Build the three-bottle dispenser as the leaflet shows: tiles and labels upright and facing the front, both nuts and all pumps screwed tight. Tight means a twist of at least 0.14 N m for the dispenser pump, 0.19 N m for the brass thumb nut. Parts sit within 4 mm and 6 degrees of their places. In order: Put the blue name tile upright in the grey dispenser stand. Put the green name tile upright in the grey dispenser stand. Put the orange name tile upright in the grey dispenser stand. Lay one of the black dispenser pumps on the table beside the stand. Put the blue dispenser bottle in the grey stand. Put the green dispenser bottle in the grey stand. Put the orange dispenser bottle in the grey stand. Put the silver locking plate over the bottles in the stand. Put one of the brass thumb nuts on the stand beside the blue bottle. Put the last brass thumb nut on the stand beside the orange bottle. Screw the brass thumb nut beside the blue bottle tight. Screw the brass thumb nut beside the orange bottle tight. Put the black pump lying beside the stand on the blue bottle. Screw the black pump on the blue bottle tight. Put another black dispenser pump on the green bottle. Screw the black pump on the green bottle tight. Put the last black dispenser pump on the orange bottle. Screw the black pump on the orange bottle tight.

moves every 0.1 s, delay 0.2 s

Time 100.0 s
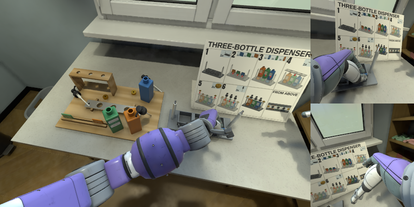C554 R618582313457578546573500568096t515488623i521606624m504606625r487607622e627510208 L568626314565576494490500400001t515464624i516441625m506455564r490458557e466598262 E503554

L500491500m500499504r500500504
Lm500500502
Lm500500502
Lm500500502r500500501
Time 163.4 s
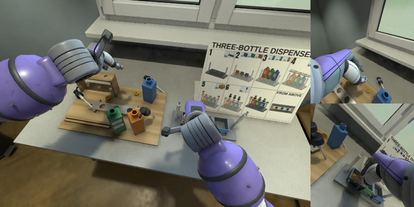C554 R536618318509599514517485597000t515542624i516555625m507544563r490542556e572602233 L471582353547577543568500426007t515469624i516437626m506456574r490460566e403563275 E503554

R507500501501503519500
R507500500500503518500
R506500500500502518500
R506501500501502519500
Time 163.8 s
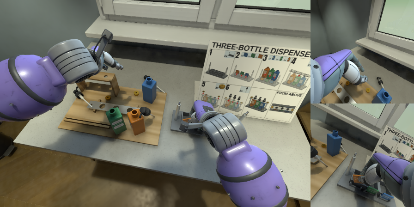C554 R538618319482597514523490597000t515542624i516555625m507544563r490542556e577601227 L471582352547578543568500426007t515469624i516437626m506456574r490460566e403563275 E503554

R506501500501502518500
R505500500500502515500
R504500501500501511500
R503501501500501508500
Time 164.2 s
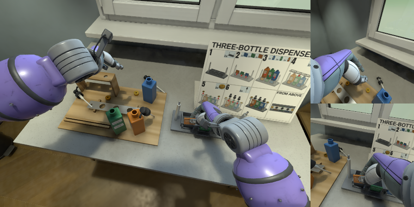C554 R540618319457589515528497596000t515542624i516555625m507544563r490542556e581600221 L471582352547577543568500426007t515469624i516437626m506456574r490460566e403563275 E503554

R502501500500501505500
hold
hold
hold
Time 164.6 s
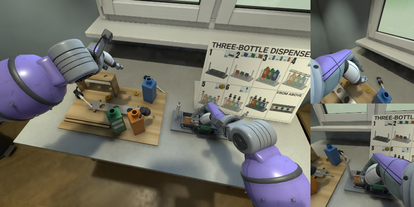C554 R540618319446583516530501595000t515542624i516555625m507544563r490542556e582599219 L471582352546578543568500427007t515469624i516437626m506456574r490460566e403563275 E503554

R499502499503501499500
R499503498505502498500
R498504497505503497500
R499504497505503497500
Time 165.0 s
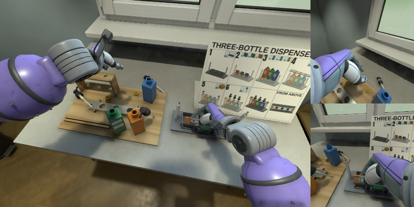C554 R540618319447583519531498595000t515542624i516555625m507544563r490542556e581599218 L471582352546578543568500427007t515469624i516437626m506456574r490460566e403563275 E503554

R499505498
R500505500
R500505500
R500504501
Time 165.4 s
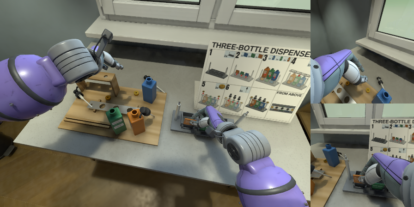C554 R540620318450583525533492594000t515542624i516555625m507544563r490542556e578600213 L471582353546578543568500427007t515469624i516437626m506456574r490460566e403563275 E503554

R500503500
R500501500
hold
hold
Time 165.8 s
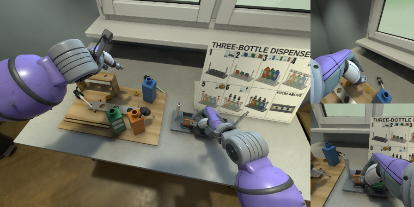C554 R540621318450583525533492594000t515542624i516555625m507544563r490542556e578600213 L471582352546578543568500427007t515469624i516437626m506456574r490460566e403563275 E503554

R500501501
R500502501
R500503501
R500503500
R500504500
R500505500
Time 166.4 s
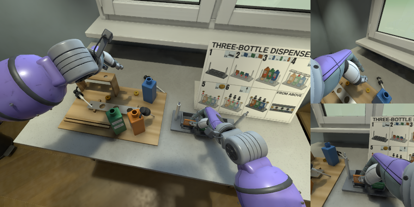C554 R540622319450583525533492594000t515542624i516555625m507544563r490542556e578600213 L471582352546578543568500427007t515469624i516437626m506456574r490460566e403563275 E503554

R500507500
R500508499t502511496i502488495m500501499r500501500
R500509499
R500508500
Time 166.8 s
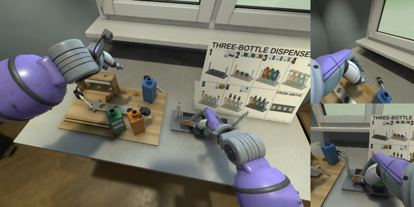C554 R540624319450583525533492594000t515542624i516555625m507544563r490542556e577600212 L471582352546578543568500427007t515469624i516437626m506456574r490460566e403563275 E503554

R500506500
R500504500
hold
R500501500
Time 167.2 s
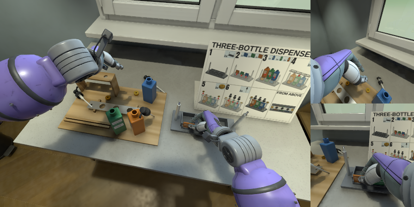C554 R540628318450583525533492594000t515541624i516555624m507545562r490543556e577600211 L471582352546578543568500427007t515469624i516437626m506456574r490460566e403563275 E503554

hold
hold
R500500500500499500500t501509497i501491497
R501500500500499501500t500503499i500497499
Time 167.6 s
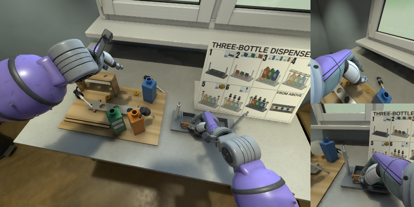C554 R540628318450583525533492594000t515541624i516555624m507545562r490543556e577600211 L471582352546578543568500427007t515469624i516437626m506456574r490460566e403563275 E503554

R501500501500500500500t500499500i500501500
R500499500t500499500i500501500
R499496500t500498500i500502500
R499492500t500498500i499502500
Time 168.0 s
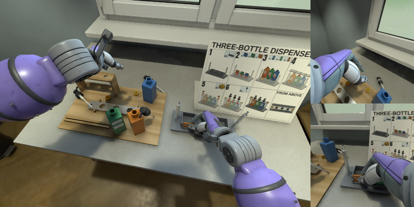C554 R540628319450583525533492594000t515540624i516556625m507545562r490543556e578600212 L471582352546578543568500427007t515469624i516437626m506456574r490460566e403563275 E503554

R500485500t500496500i499504500
R500481500t500495500m500500502r500499502
R500483500t500495500m500497504r500498506
R500489500t500496500m500499505r500497507
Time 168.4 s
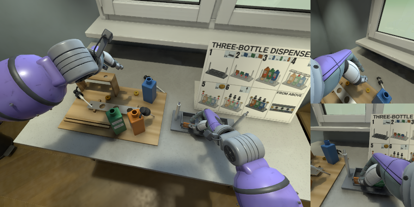C554 R540623318450583525533492594001t515537624i516560625m507545562r490543556e577600212 L471582352546578543568500427007t515469624i516437626m506456574r490460566e403563275 E503554

R500495500i500501500m500498505r500498506
Rm500500507r500500504
hold
Rm499501504r500500502
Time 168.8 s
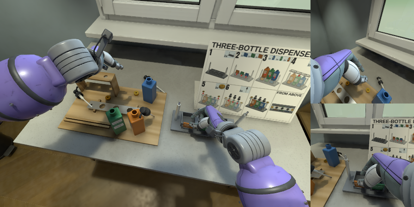C554 R540619318450583525533492594005t515532624i515562625m507543568r490540564e578600213 L471582352546578543568500427007t515469624i516437626m506456574r490460566e403563275 E503554

R500499500t500496500i499504500
R498495501500498499500t500490500i499510500
R495490501501497499500t500485500i499514500m500500501
R491482502502494500500
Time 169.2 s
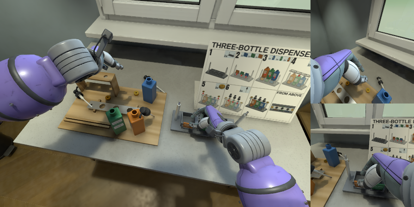C554 R540619318450583524533492594009t515530624i515564625m506543574r490540566e578600213 L471582352546578543568500427007t515469624i516437626m506456574r490460566e403563275 E503554

R487473502502491500500i500506500
R483465503503488500500
R479460504504487500500
R474463504504486500500
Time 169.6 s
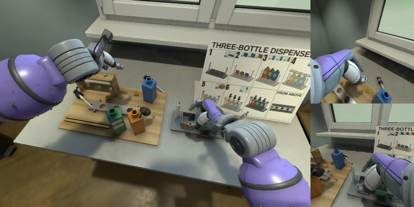C554 R536610319448583521523489597028t515517624i515577625m506543574r490540566e581599218 L471582353546578543568500427007t515469624i516437626m506456574r490460566e403563275 E503554

R469469505504485500500
R464479506505485500500
R460489507505485500500
R456500507505485500500
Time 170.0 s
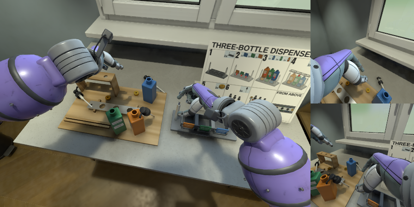C554 R524595321445582516502483598029t515516624i515577625m506543574r490540566e584599232 L471582353546578543568500427007t515469624i516437626m506456574r490460566e403563275 E503554

R455508507504486500500
R461513506504488500500
R469513505503490500500
R478511503502493500500
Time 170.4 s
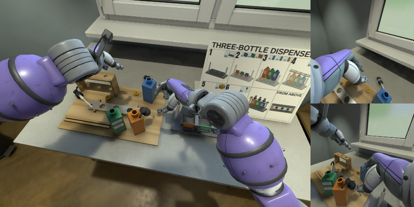C554 R505596323443582509481477595029t515516624i515577625m506543574r490540566e578599242 L471582352546578543568500427007t515469624i516437626m506456574r490460566e403563275 E503554

R486508502502495501500
R494504501
hold
hold
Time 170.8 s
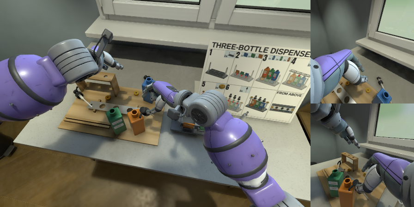C554 R497600324442581506472473592029t515516624i515577625m506543574r490540566e574600246 L471582352546578543568500427007t515469624i516437626m506456574r490460566e403563275 E503554

hold
R500503500
R500506499
R500510499
R500513499
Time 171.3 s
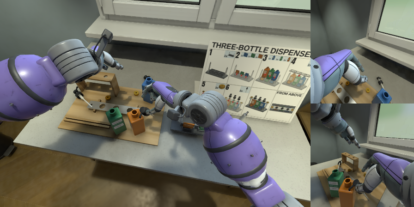C554 R497601324442581506472473592029t515516624i515577625m506543574r490540566e574600245 L471582352546578543568500427007t515469624i516437626m506456574r490460566e403563275 E503554

R500516499
R500519499500501500500
R501517499
R500514500
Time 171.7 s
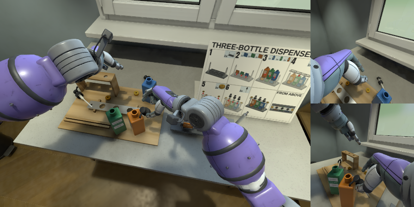C554 R497606324442581506472473592029t515516624i515577625m506543574r490540566e575600243 L471582352546578543568500427007t515469624i516437626m506456574r490460566e403563275 E503554

R500509500
R500506500
hold
hold
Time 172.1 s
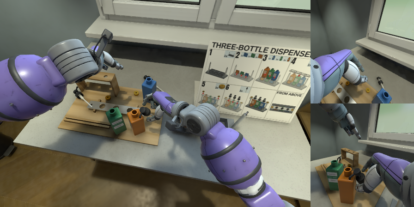C554 R497612324442581506473473592029t515516624i515577625m506543574r490540566e575601240 L471582352546578543568500427007t515469624i516437626m506456574r490460566e403563275 E503554

hold
Rt500505500i500496500
hold
Rt500505500i500496500
Rt500504500i500496500
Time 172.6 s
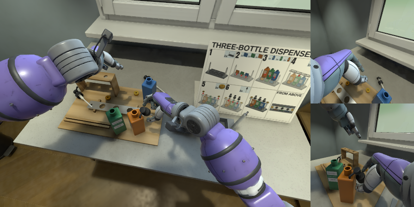C554 R497613324442581507473473592028t515517624i515576625m506543574r490540566e575601240 L471582352546578543568500427007t515469624i516437626m506456574r490460566e403563275 E503554

Ri500496500
Rt500503500i500496500
Rt500503500i500496500
Rt500503500i500496500
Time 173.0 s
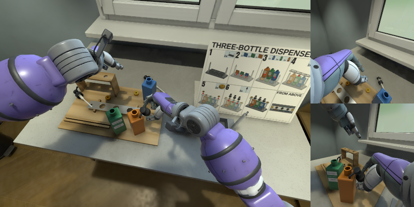C554 R497613324442581507473473592019t515523624i515571625m506543574r490540566e575601240 L471582352546578543568500427007t515469624i516437626m506456574r490460566e403563275 E503554

Rt500503500i500496500
Rt501500500i500499500
Rt501506499i501493499m500500499r500500499
Rt501512497i502487496m500500497r500500497
